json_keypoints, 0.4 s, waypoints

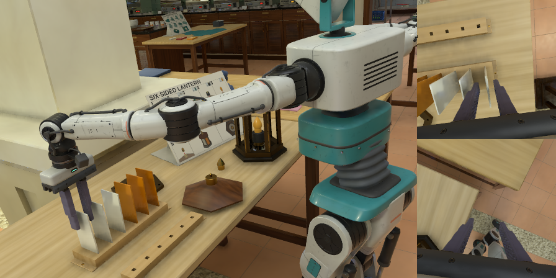R 330 -360 973, 0 0 -100, -85 -53 0, 62. L 322 746 944, 0 0 -100, -29 96 0, 34. Base. Camera -614 1001 1502, 74 -55 -38, -63 -77 -11
{"right": {"points": [330.6, -359.4, 1092.6, 364.9, -338.0, 972.5, 295.7, -381.3, 972.8]}, "left": {"points": [322.0, 745.8, 1063.8, 314.5, 771.9, 943.8, 330.4, 719.9, 943.8]}, "base": [0.0, 0.0, 0.000]}

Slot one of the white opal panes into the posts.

{"right": {"points": [330.6, -359.3, 1092.6, 364.9, -338.0, 972.5, 295.7, -381.2, 972.8]}, "left": {"points": [321.8, 745.9, 1064.3, 319.4, 755.7, 944.3, 325.4, 736.2, 944.3]}, "base": [0.2, 0.0, 0.000]}
